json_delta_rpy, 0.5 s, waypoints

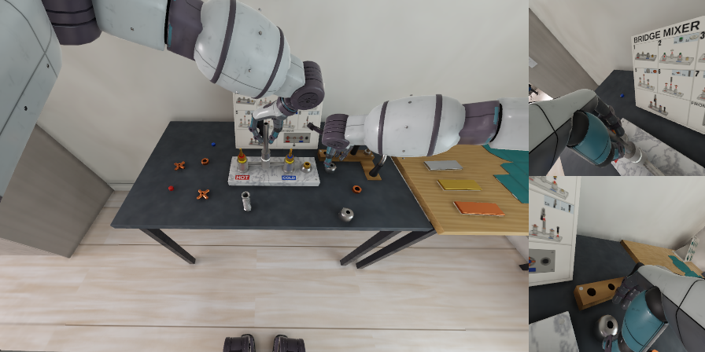R 740 -293 851, 1 -1 -100, 63 -77 2, 60, tips 21 18 153, 34 98 154, 9 99 155. L 719 -2 982, -1 0 -100, -46 -89 0, 12, tips 22 -46 153, 33 -77 155, 9 -79 154. Base. Head 1 52. Camera 203 1 1408, 62 1 -78, 2 -100 0

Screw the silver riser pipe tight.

{"right": {"position": {"x": -0.2, "y": 0.4, "z": 0.2}, "thumb": {"thumb_x": 0.1, "thumb_y": -0.3, "thumb_z": 0.0}, "index": {"index_x": 0.0, "index_y": -0.4, "index_z": 0.0}, "middle": {"middle_x": -0.1, "middle_y": -0.3, "middle_z": -0.1}}, "left": {"position": {"x": 0.0, "y": 0.6, "z": 0.1}, "rotation": {"roll": 0.0, "pitch": 0.0, "yaw": -13.5}, "grip": 0.00, "thumb": {"thumb_x": 3.2, "thumb_y": -28.0, "thumb_z": -12.7}, "index": {"index_x": -1.9, "index_y": 15.0, "index_z": -5.5}, "middle": {"middle_x": -1.1, "middle_y": 15.1, "middle_z": -6.3}}, "base": {"forward": -0.1, "left": -0.1, "turn_left": 0.0}}
